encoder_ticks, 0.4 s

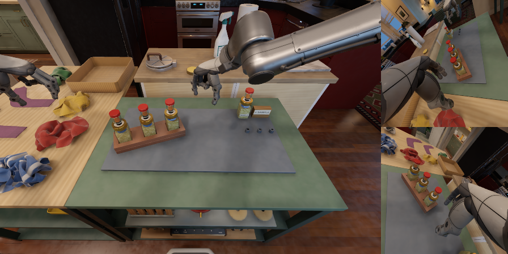R joints 114 61 -107 126 73 -35 56, 587 -45 283, 0 1 -100, 70 71 1, 42, tips 12 11 134, 16 91 135, 7 47 80, -11 43 71. L joints 38 96 -21 101 124 -73 -38, 545 481 305, 0 0 -100, -54 84 0, 67, tips 12 -9 134, 25 -93 136, 7 -93 135, -11 -43 71. Torso joints 679. Base. Head 0 46. Camera 136 2 599, 70 0 -72, 0 -100 0
3346,2737,827,3479,2883,1655,2682,42,12,11,134,16,91,135,7,47,80,-11,43,71,2479,3142,1806,3202,3456,1220,1617,67,12,-9,134,25,-93,136,7,-93,135,-11,-43,71,679,0,0,2048,2049,2569

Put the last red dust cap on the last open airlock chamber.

3366,2835,783,3504,2955,1677,2555,42,12,11,134,16,91,135,7,47,80,-11,43,71,2480,3141,1805,3200,3455,1218,1616,68,12,-9,134,25,-94,135,6,-93,135,-11,-44,71,679,0,0,2048,2049,2569
